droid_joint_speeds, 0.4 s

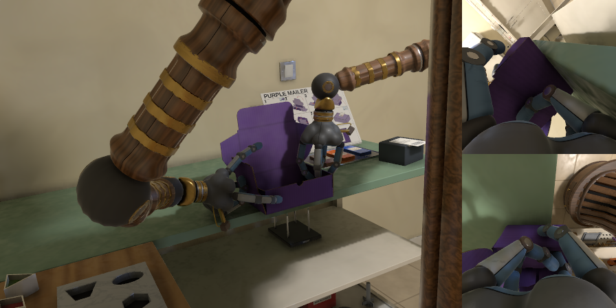R joints 47 71 -110 108 67 -72 -68, 591 -137 896, 0 11 -99, -70 71 8, 0, tips 0 35 122, 10 -2 178, 4 26 178, -26 -4 178. L joints 71 44 -108 85 127 -54 -96, 601 81 893, 9 -96 -26, -9 25 -96, 80, tips 0 -37 111, 96 1 178, -1 -137 162, -94 -5 178. Torso joints 466. Base. Camera -370 563 1299, 89 -38 -25, -41 -91 -9

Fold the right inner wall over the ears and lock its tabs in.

[0.00, 0.00, 0.00, 0.00, 0.00, 0.00, 0.00, 1.00, 0.000, 0.000, 0.000, 0.000, 0.000, 0.000, 0.000, 0.000, 0.000, 0.000, 0.000, 0.000, 0.00, 0.00, 0.00, 0.00, 0.00, 0.00, 0.00, 0.58, 0.000, 0.000, 0.000, -0.004, 0.000, -0.001, 0.010, -0.016, -0.007, 0.005, 0.000, -0.001, 0.000, 0.000, 0.000, 0.000]
